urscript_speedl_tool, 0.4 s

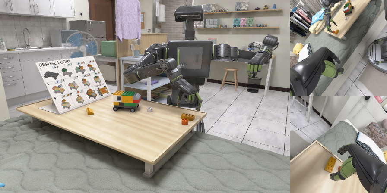R 213 347 977, 0 100 0, 88 0 -48, 80, tips 15 -1 124, 24 94 125, 7 94 125, -10 41 66, -21 39 59. L 626 243 1203, 1 100 1, 84 -1 54, 8, tips 15 -31 125, 15 -63 125, 6 -44 75, -10 -40 66, -22 -39 59. Base. Camera 529, 0 29 96, 100 0 0

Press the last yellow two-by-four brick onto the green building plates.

speedl(in_tool([-0.001, 0.003, 0.098, 0.00, 0.00, 0.00]), a=5) # right
rq_move(42) # right
set_thumb([0.000, 0.000, 0.000]) # right
set_index([0.000, 0.000, 0.000]) # right
set_middle([0.000, 0.000, 0.000]) # right
set_ring([0.000, 0.000, 0.000]) # right
set_little([0.000, 0.000, 0.000]) # right
speedl(in_tool([0.000, 0.000, 0.000, 0.00, 0.00, 0.00]), a=5) # left
rq_move(234) # left
set_thumb([0.000, 0.000, 0.000]) # left
set_index([0.000, 0.000, 0.000]) # left
set_middle([0.000, 0.000, 0.000]) # left
set_ring([0.000, 0.000, 0.000]) # left
set_little([0.000, 0.000, 0.000]) # left
set_base([0.000, 0.000, 0.000])
